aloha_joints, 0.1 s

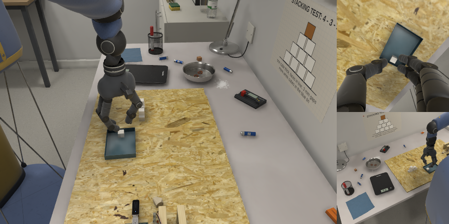R joints 108 19 -121 120 -61 3 -37, 601 -16 82, 0 0 -100, -72 -70 0, 26, tips 0 -25 176, 15 24 178, -15 23 178. Torso joints 636. Base. Camera 888 -632 613, -17 78 -60, 98 21 0
[1.884, 0.333, -2.105, 2.097, -1.062, 0.050, -0.644, 0.17, 0.000, -0.025, 0.176, 0.015, 0.024, 0.178, -0.015, 0.023, 0.178, 0.636, 0.000, 0.000, 0.000]

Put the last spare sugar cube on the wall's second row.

[1.873, 0.330, -2.110, 2.093, -1.059, 0.040, -0.647, 0.17, 0.000, -0.025, 0.176, 0.015, 0.024, 0.178, -0.015, 0.023, 0.177, 0.635, 0.000, 0.000, 0.000]
